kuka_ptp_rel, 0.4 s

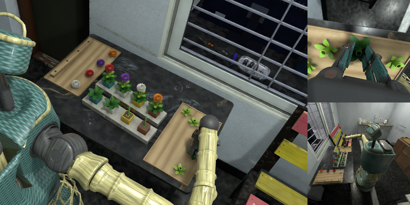R joints 136 94 40 112 86 87 -63, 547 -622 45, 0 0 -100, -99 14 0, 32. Torso joints 533. Base. Camera -382 -664 1428, 60 20 -77, 48 -86 15

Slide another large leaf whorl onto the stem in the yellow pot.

PTP_REL {A1 -0.02, A2 -0.01, A3 -0.04, A4 -0.21, A5 0.12, A6 -0.01, A7 -0.21}
GRIP(8.3)
